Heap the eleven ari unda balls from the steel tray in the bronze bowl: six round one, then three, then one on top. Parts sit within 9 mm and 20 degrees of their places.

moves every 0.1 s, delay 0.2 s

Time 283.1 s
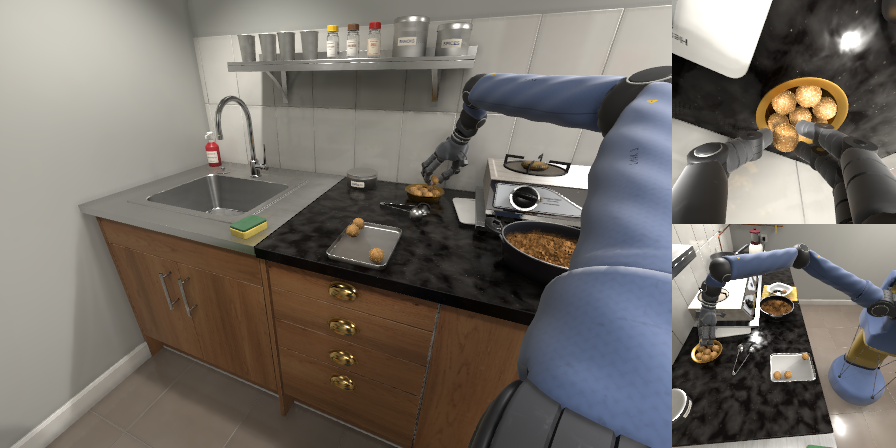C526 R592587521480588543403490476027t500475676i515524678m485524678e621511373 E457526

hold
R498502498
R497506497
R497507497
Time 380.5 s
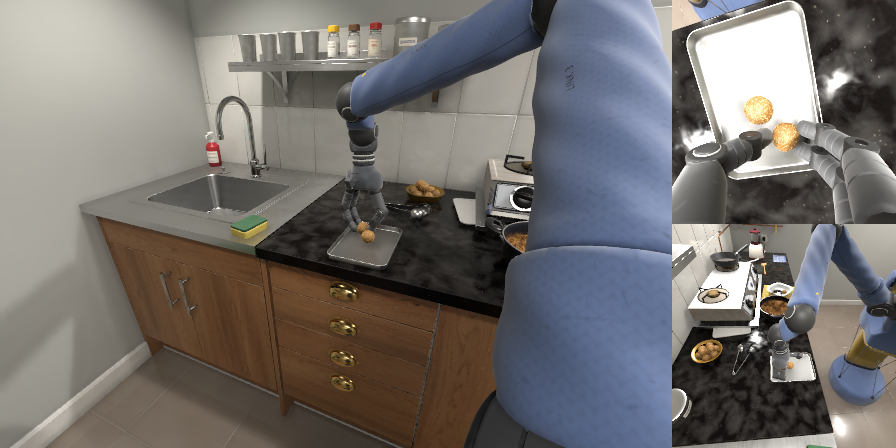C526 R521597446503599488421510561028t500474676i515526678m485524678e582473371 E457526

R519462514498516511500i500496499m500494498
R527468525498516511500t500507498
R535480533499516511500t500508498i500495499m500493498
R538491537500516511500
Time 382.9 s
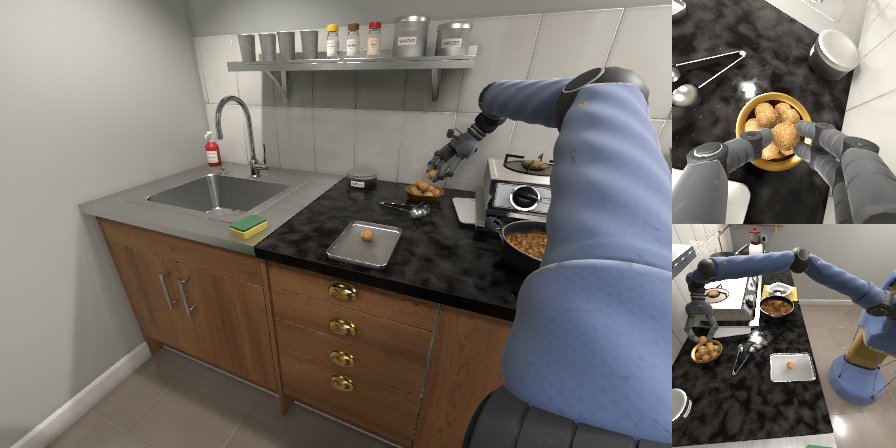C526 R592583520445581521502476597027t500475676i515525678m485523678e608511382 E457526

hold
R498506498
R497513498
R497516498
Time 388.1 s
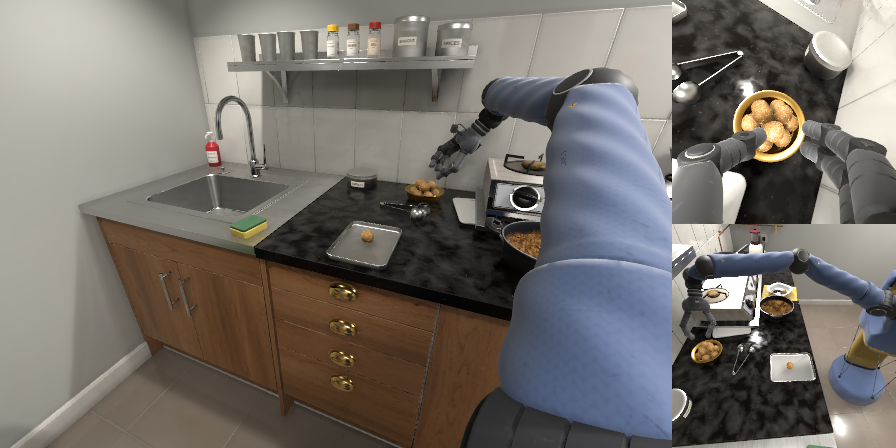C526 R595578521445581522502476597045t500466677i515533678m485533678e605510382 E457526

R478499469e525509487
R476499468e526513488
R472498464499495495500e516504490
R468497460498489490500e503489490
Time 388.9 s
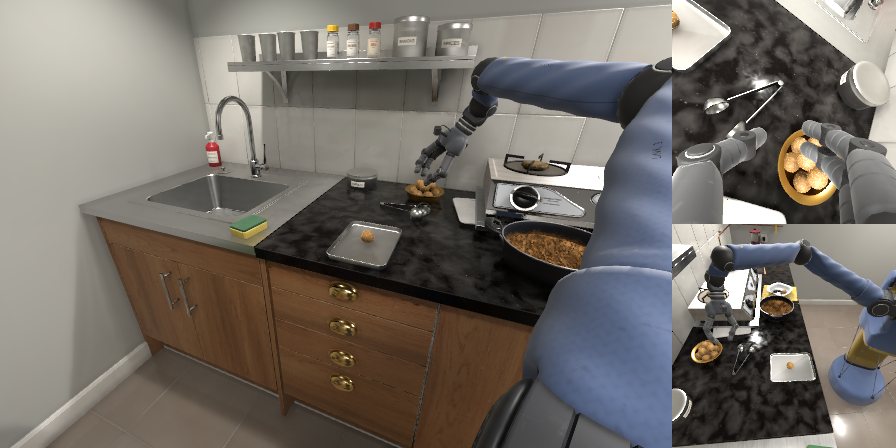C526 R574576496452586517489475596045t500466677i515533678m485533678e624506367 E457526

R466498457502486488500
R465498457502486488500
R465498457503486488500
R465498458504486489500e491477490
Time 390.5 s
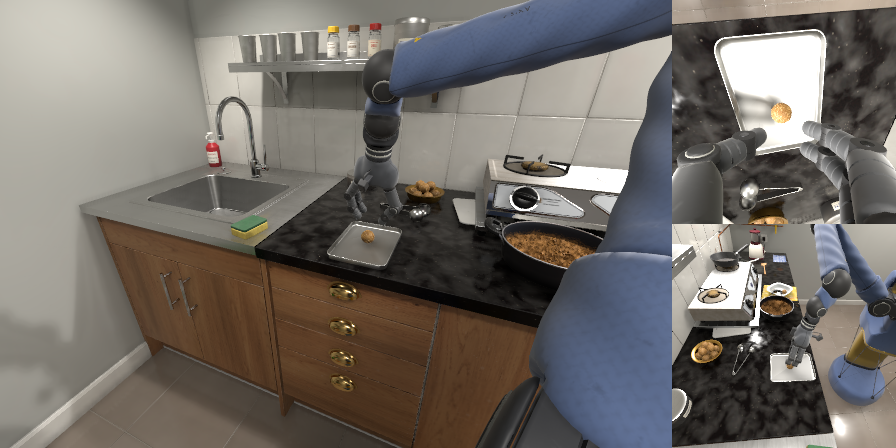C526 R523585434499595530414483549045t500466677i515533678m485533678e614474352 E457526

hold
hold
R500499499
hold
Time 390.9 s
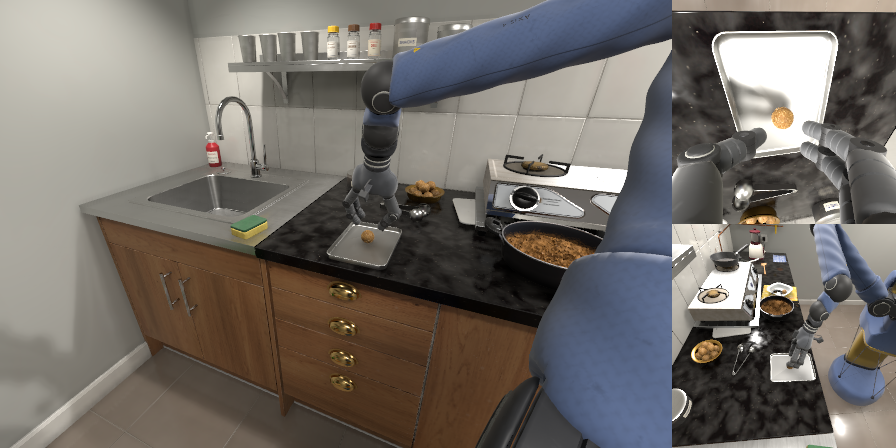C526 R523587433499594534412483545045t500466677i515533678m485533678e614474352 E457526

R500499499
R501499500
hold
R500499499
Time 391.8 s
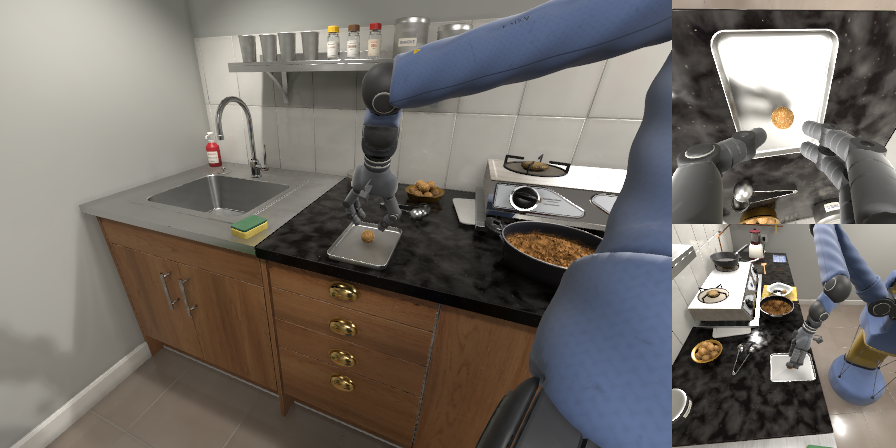C526 R523588433499594534412483545044t500466677i515533678m485533678e614475352 E457526

R498516499t500505500i500495500m500494500
R499506498t500505500m500494500
Rt500505500i500495500m500494500
Rt500501500i500499500m500498500
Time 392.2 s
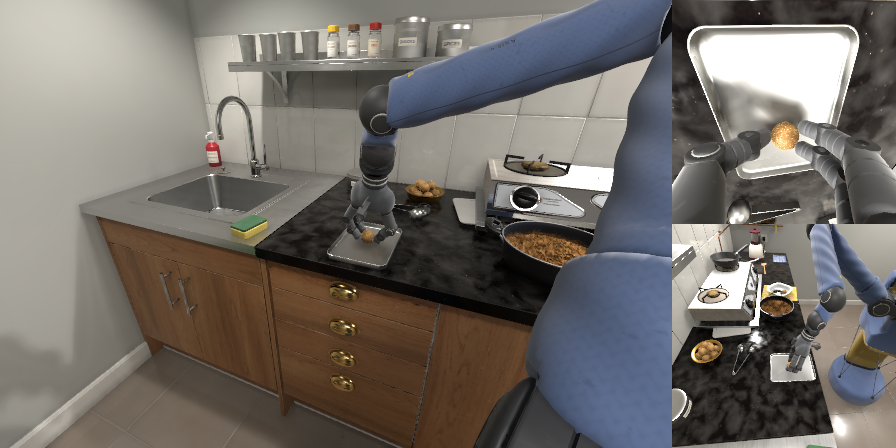C526 R522598433499594533412483545031t500473677i515526678m485525678e613478357 E457526

R501499499500499500500t500504498i500498499m500496498
Rt500507497i500496498m500494497
Rt500508497i500495498
Ri500495499m500494498
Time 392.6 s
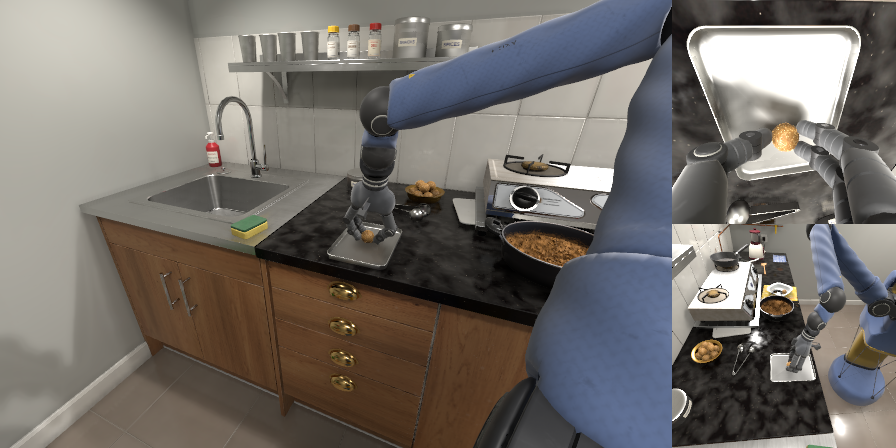C526 R522598433499594533412483544028t500474677i515525678m485524678e613479357 E457526

R499497498t500506498i500496499
R499490498t500505499i500497500m500496499
R500480499
R502468501500502500500i500497499
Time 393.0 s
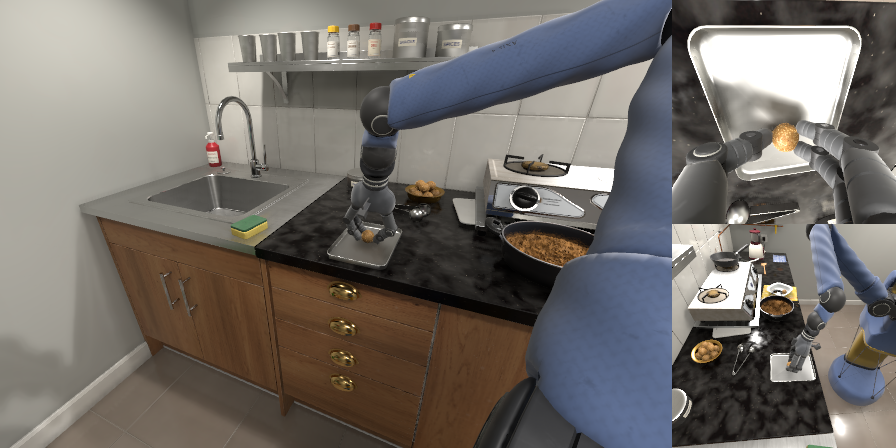C526 R522598433499594533412483544027t500475676i515525678m485524678e613479357 E457526

R504461505500504500500
R512460517500505500500
R521465528500505500500
R528478538500505500500e500499499
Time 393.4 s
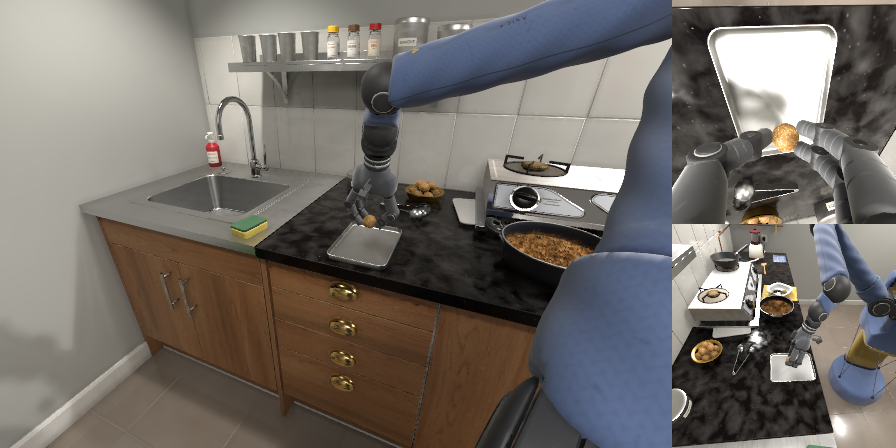C526 R524585435500594533413483547027t500474676i515525678m485524678e613474353 E457526

R532489543501505499500t500506498i500496499m500495499e498503505
R533497545501504499500t500505498e498507510
R533498545501504500500t500506498e498509512
R534498545501505500500t500507498i500495499m500494498
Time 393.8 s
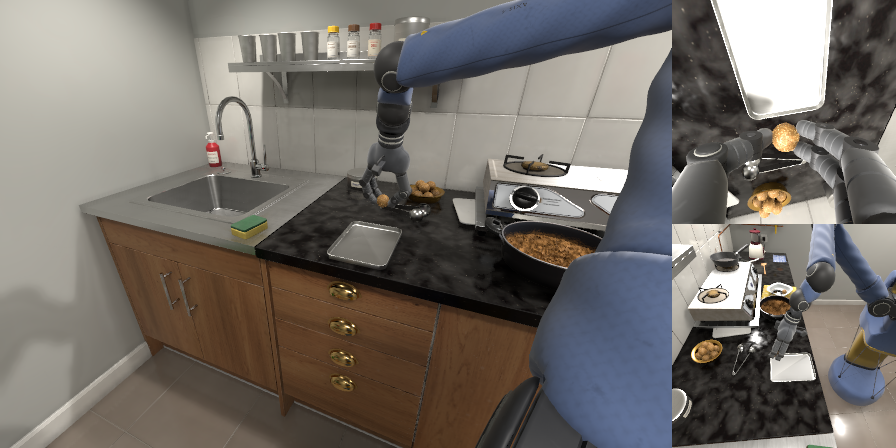C526 R535578452502594533417483553027t500475676i515525678m485524678e613473351 E457526

R533497544501505499500m500493498
R533498544501505499500
R532498545502504499500
R533499545502504499500
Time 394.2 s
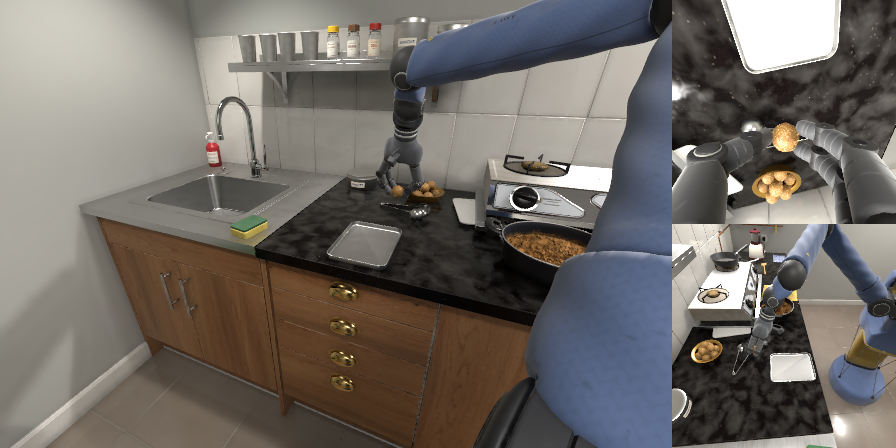C526 R549578471504595532420484558027t500475676i515525678m485524678e611476356 E457526

R533498545501505500500
R533498545501505500500
R532498545502505499500e478511524
R532498545502504499500e475512525
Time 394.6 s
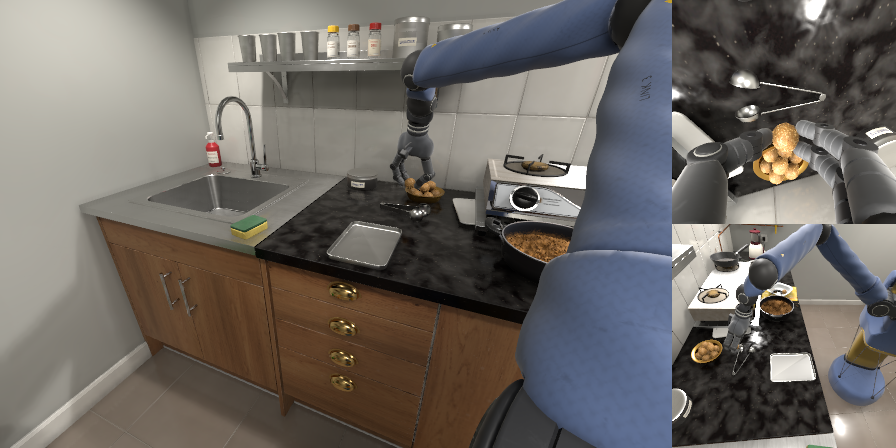C526 R563578490506595532425483564027t500475676i515525678m485524678e606479363 E457526

R531498544502504499500
R529499540501504499500
R524500534501505500500
R518500525502504500500
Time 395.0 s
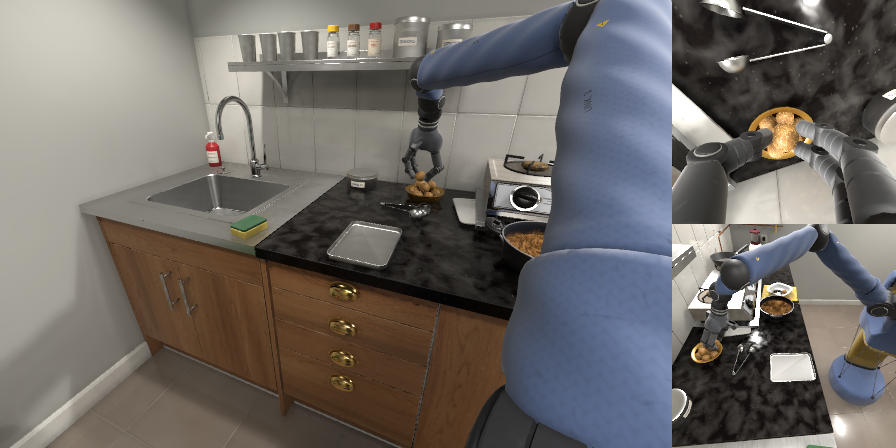C526 R576578509508595531429484568027t500475676i515525678m485524678e596483372 E457526

R513501516502503499500
R506500507
Rt500506499i500496499m500495499
Rt500505499i500497499m500496499
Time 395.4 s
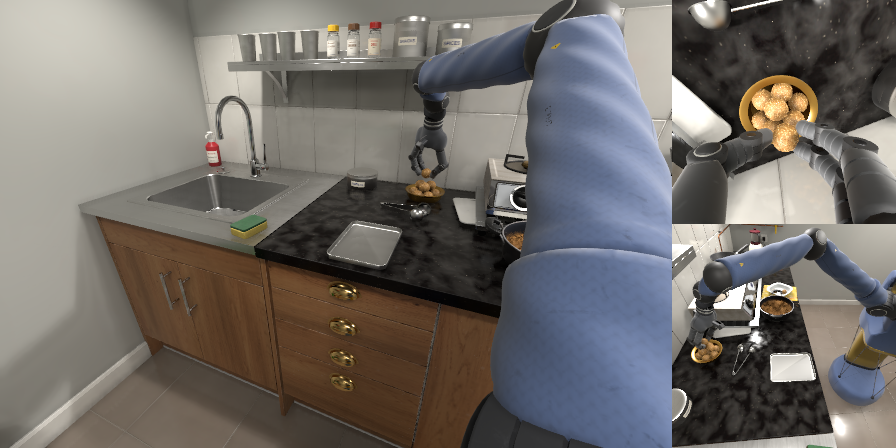C526 R584579519510594531432484572027t500475676i515525678m485524678e588488380 E457526

hold
hold
hold
hold
hold
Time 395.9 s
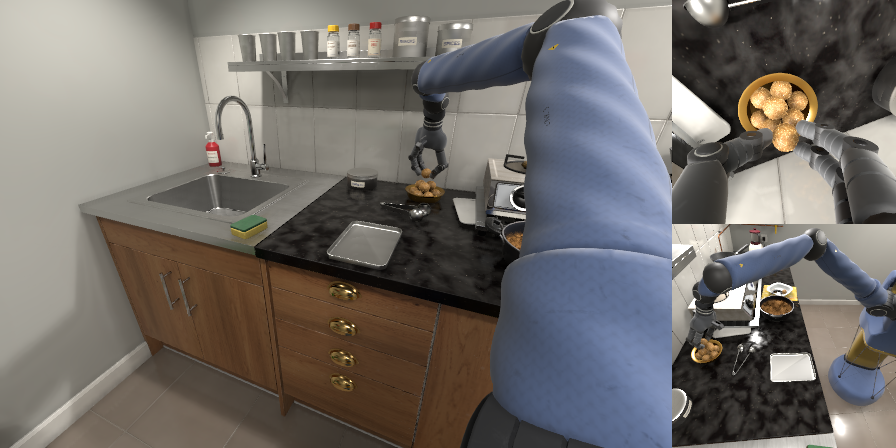C526 R584579520510594532432483572027t500475677i515525678m485524678e588489380 E457526

R500497498
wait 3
R500502499
R500507499
R500509498
R500506498
R500503498
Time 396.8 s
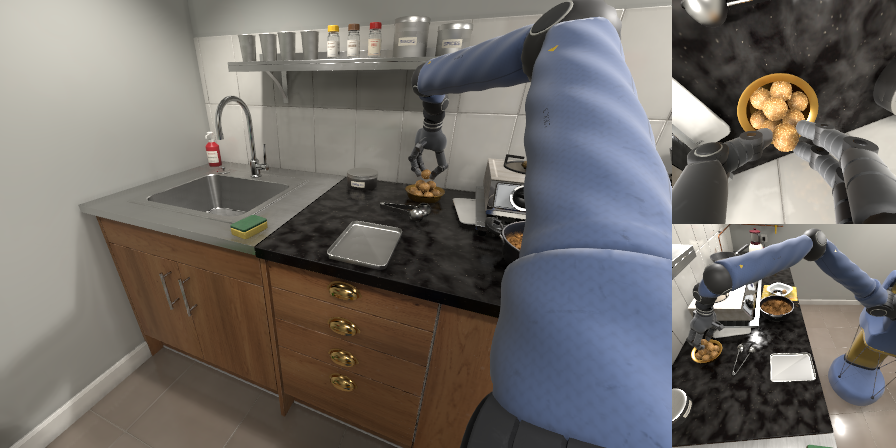C526 R584581520511594532432483572027t500475677i515525678m485524678e588489380 E457526

R499501498
R499500498
hold
hold
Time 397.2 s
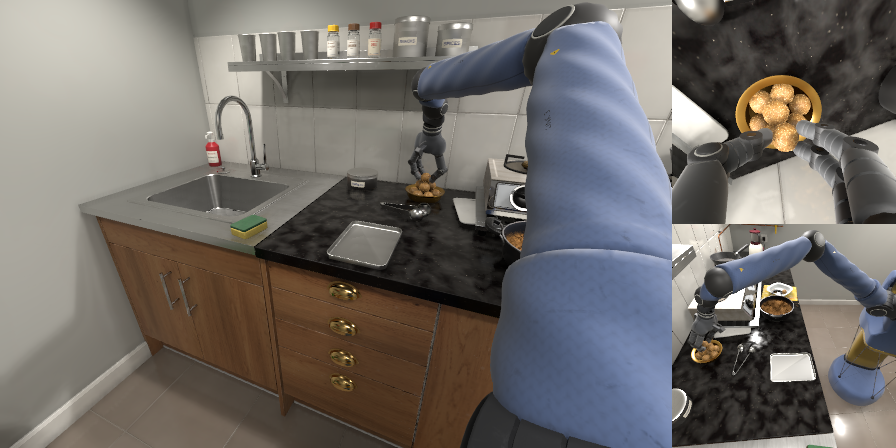C526 R584584520511594532432483572027t500475677i515525678m485524678e589490381 E457526

R500499499t500503499i500498499m500498499
Rt500499500i500499500m500499500
R500499498t500498500i500502500m500501500
Rt500497500i500503500m500503500
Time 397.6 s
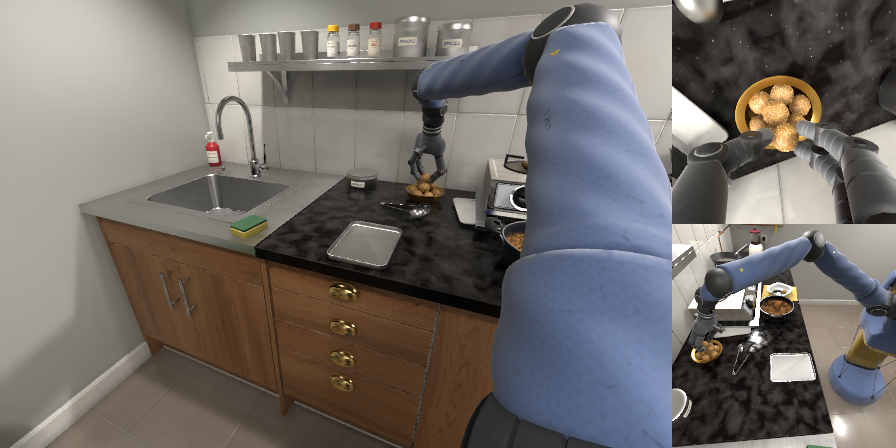C526 R584584520510594532432483572028t500475677i515525678m485524678e589490381 E457526

R500498498t500496500i500504500m500504500
R500496498t500493500i500508500m500509500
R500489498t500485500i500515501m500516500
R500482497t500479500i500522500m500521500
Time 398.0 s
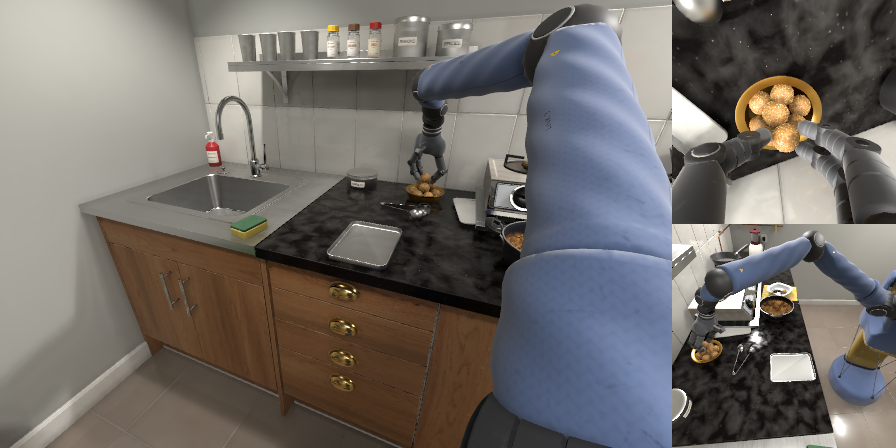C526 R584584520510594532432483572034t500471677i515528678m485527678e589491381 E457526

R499477490i500516500
R499476481
R499478473
R499483469
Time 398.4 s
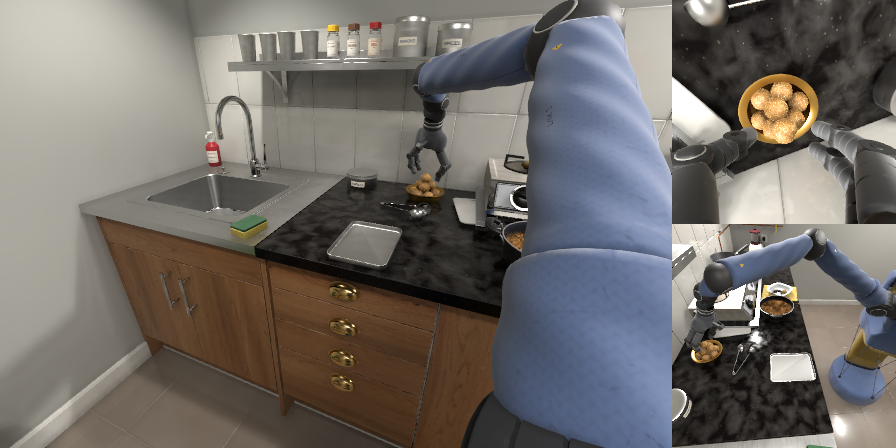C526 R584579518510594532432483571074t500451677i515548678m485547679e589488379 E457526

R499487468
R499488469
R499491474
R499493480e507496492
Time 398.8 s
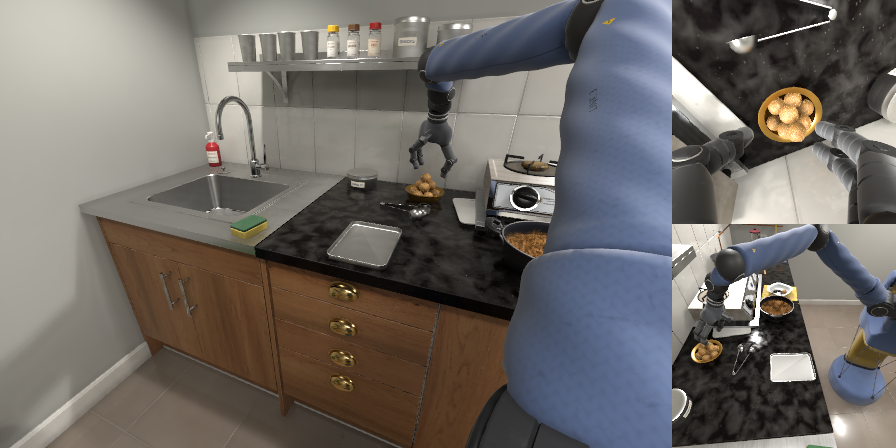C526 R583572507510594533432483571079t500448677i515550678m485550678e598482370 E457526

R499496489
R500497495
hold
hold
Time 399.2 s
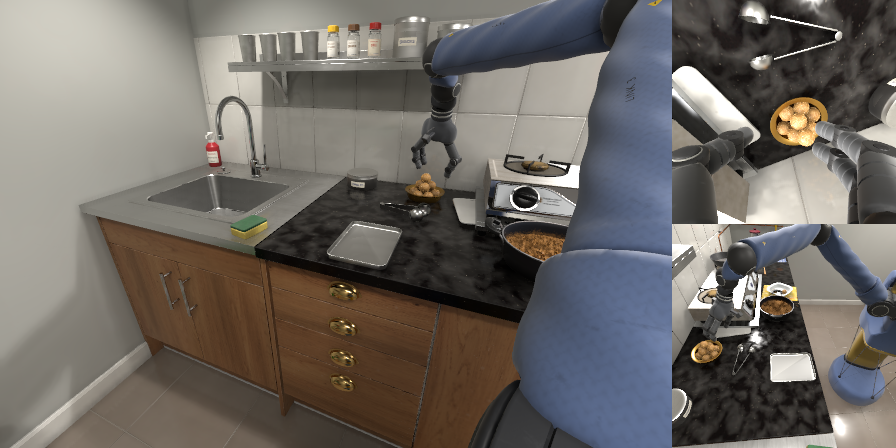C526 R583569499510594533432483571079t500448677i515550678m485550678e603479364 E457526

hold
hold
R499497498
hold
hold
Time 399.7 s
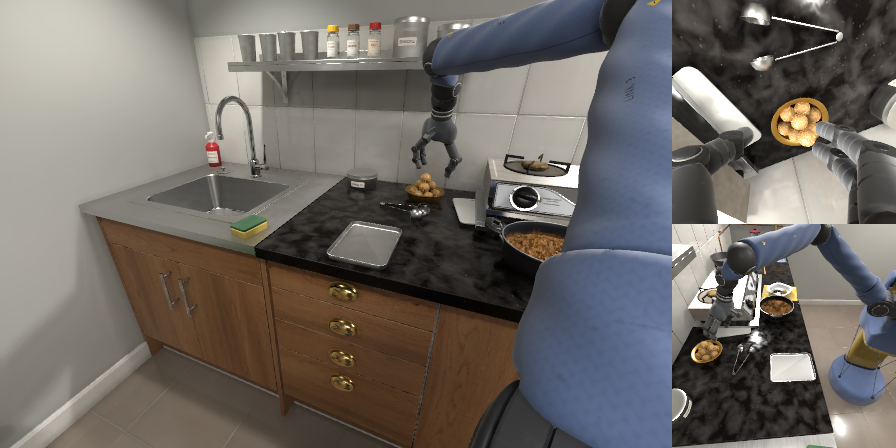C526 R583569499510594532432483571079t500448677i515550678m485550678e603479364 E457526

hold
R495491479
R490484459
R488478448
R489481451
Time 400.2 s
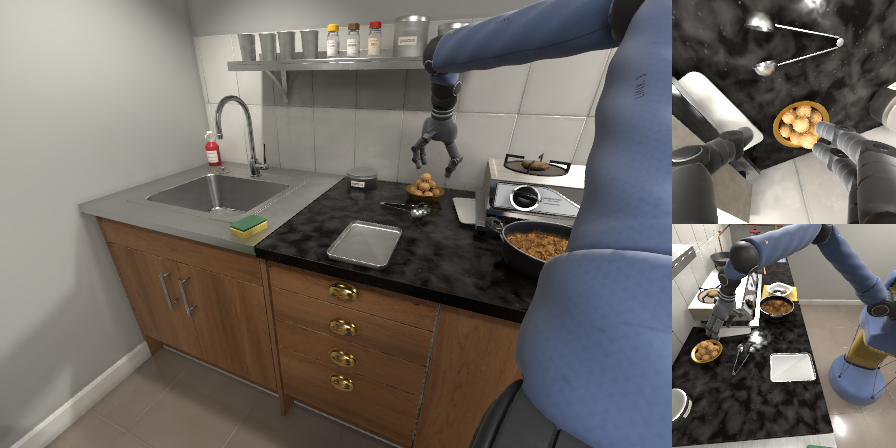C526 R581568494510594532432483571079t500448677i515550678m485550678e605478362 E457526

R493489469499501500500
hold
hold
hold
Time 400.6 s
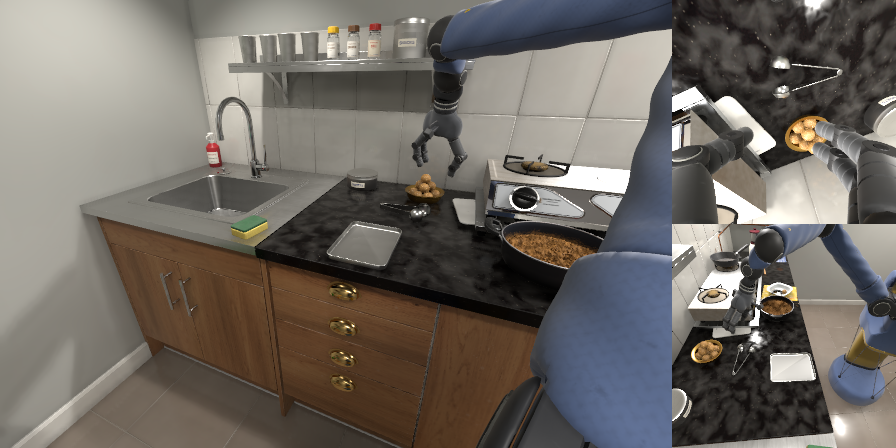C526 R578562479511594533432482571079t500448677i515550678m485550678e614474351 E457526

hold
hold
R500497497
hold
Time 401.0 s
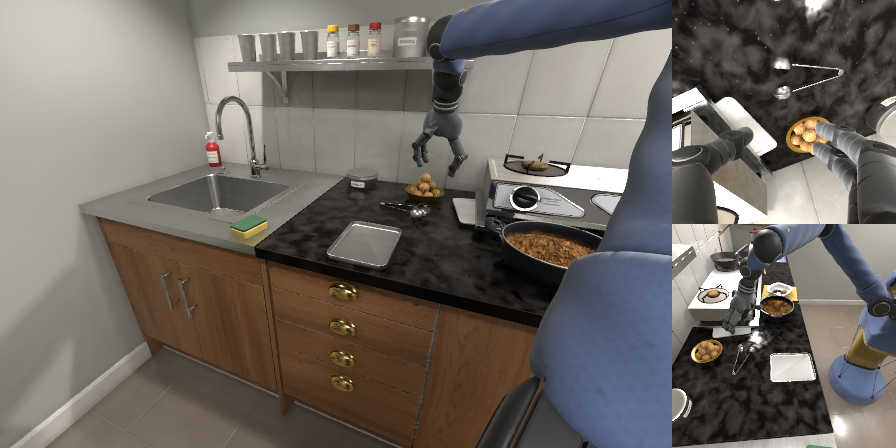C526 R578562479511594532432483572079t500448677i515550678m485550678e614473351 E457526

hold
hold
hold
hold
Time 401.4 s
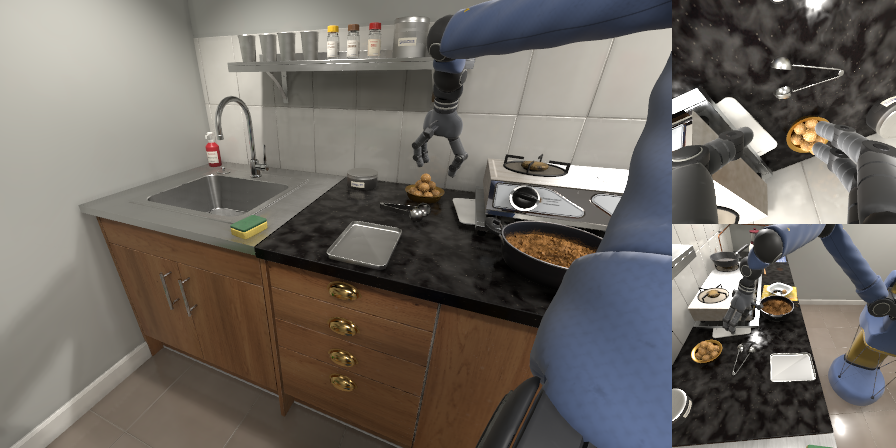C526 R578562479511594532432483572079t500448677i515550678m485550678e614473351 E457526

hold
hold
hold
hold
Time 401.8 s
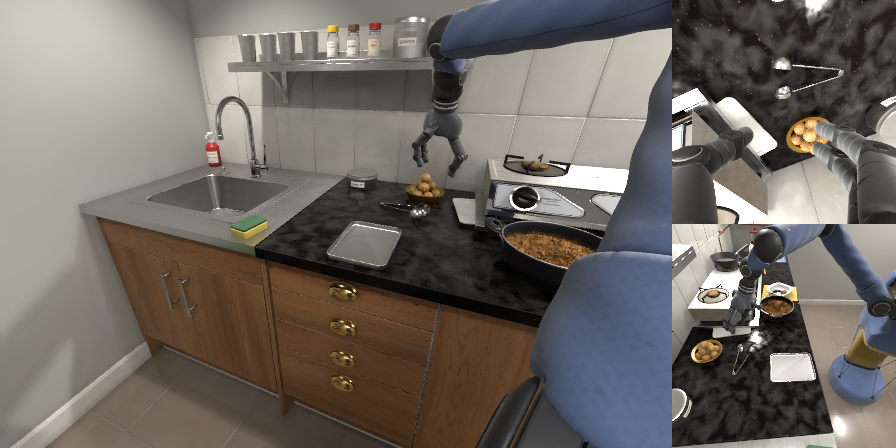C526 R578562479511594532432483572079t500448677i515550678m485550678e614473351 E457526

done
